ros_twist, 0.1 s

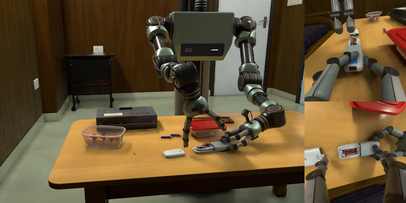R 647 -113 67, -7 33 -94, -19 92 34, 126, tips 0 -76 145, 12 73 147, -12 73 147. L 616 -22 22, 23 -91 -35, -97 -18 -16, 26, tips 0 26 144, 12 1 144, -12 -34 146. Base. Camera 1549 -361 420, -97 7 -24, 7 100 0

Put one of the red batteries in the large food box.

right_twist: {linear: {x: -0.001, y: -0.018, z: -0.017}, angular: {x: -0.36, y: 0.37, z: -1.17}}
right_gripper: {position: 0.108}
right_thumb: {thumb_x: 0.000, thumb_y: 0.000, thumb_z: 0.000}
right_index: {index_x: 0.000, index_y: -0.023, index_z: 0.001}
right_middle: {middle_x: 0.000, middle_y: -0.023, middle_z: 0.001}
left_twist: {linear: {x: 0.000, y: 0.000, z: 0.000}, angular: {x: 0.00, y: 0.00, z: 0.00}}
left_gripper: {position: 0.013}
left_thumb: {thumb_x: 0.000, thumb_y: 0.076, thumb_z: 0.020}
left_index: {index_x: 0.000, index_y: 0.000, index_z: 0.000}
left_middle: {middle_x: 0.000, middle_y: -0.091, middle_z: 0.020}
cmd_vel: {linear: {x: 0.000, y: 0.000}, angular: {z: 0.00}}
